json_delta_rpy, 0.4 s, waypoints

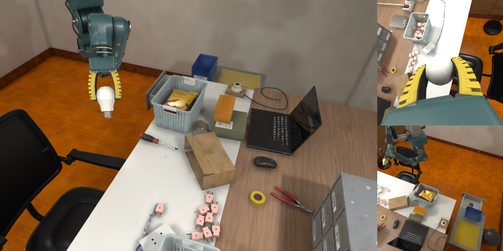R 422 -54 905, 59 -18 -79, -29 -96 0, 53. Base. Camera 1184 -164 1439, -66 36 -66, 45 89 4

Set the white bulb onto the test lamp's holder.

{"arm": {"position": {"x": -0.2, "y": 1.0, "z": 0.3}, "grip": 0.50}, "base": {"forward": -34.8, "left": 34.7, "turn_left": 4.9}}
